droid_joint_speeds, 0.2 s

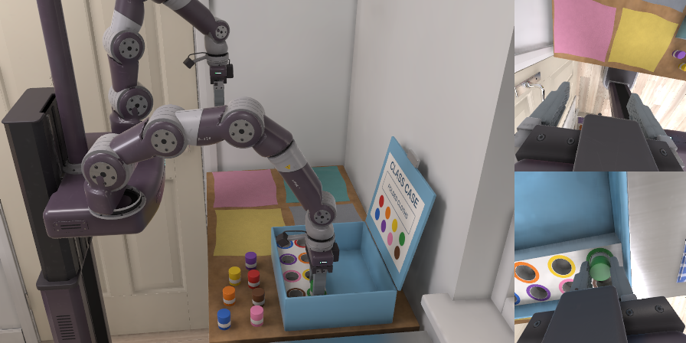R joints 9 60 9 78 0 32 -9, 528 -259 110, 0 0 -100, 1 -100 0, 32. L joints 25 0 6 125 0 48 -25, 313 306 377, 0 0 -100, 0 -100 0, 94. Torso joints 878. Base. Camera 301 -1269 1009, 7 87 -49, 100 -9 -1

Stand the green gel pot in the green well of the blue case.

[0.00, 0.06, 0.01, -0.04, 0.00, -0.03, 0.00, 0.76, 0.00, 0.00, 0.00, 0.00, 0.00, 0.00, 0.00, 0.00, 0.000, 0.000, 0.000, 0.00]
